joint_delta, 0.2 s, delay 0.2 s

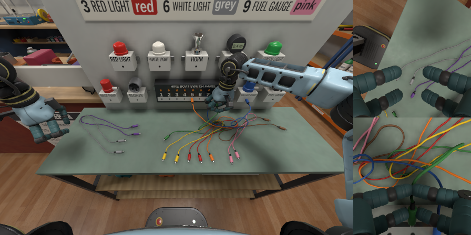R joints 106 40 -106 87 -79 84 135, 534 -192 105, 3 0 -100, -1 100 0, 0, tips 19 -6 109, 19 6 108, -19 11 108, -19 -11 108. L joints 142 89 -123 120 -80 107 60, 362 382 176, 0 0 -100, 88 47 0, 25, tips 19 20 109, 19 -21 109, -19 -21 109, -19 21 109. Torso joints 645. Base. Head 0 48. Camera 132 1 503, 67 0 -75, 0 -100 0

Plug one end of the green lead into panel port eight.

R484456506413506506446500t500510491i500486488m500485489r500515489 L500500500500500500500499t500500500i500500501m500500501r500500501 B500500500 E500500
